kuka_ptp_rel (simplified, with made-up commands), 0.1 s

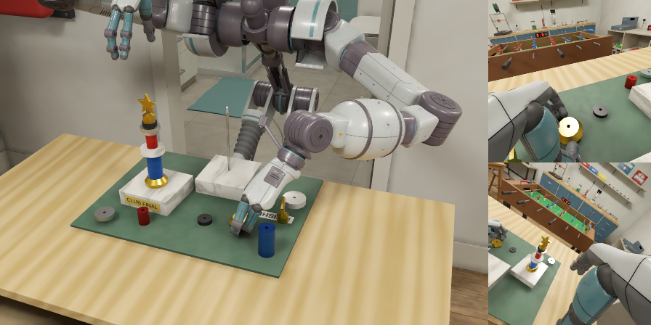R joints 152 50 -77 120 -94 97 -111, 637 -136 1168, 0 0 -100, 100 0 0, 119, tips 21 -14 152, 30 130 154, 6 130 155. L joints 99 55 -57 101 69 -60 49, 844 226 855, -1 -41 -91, -100 1 1, 32, tips 24 -22 138, 24 -94 139, 8 -54 93. Torso joints 272. Camera 1710 580 1558, -80 -32 -51, -36 93 -1

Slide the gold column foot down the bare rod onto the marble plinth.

L: PTP_REL {A1 -0.17, A2 -0.10, A3 -0.05, A4 -0.07, A5 -0.18, A6 0.17, A7 0.03}
L: GRIP(13.1)
L: SET_thumb({thumb_x 0.7, thumb_y -3.9, thumb_z 0.4})
L: SET_index({index_x 0.8, index_y 2.8, index_z 0.2})
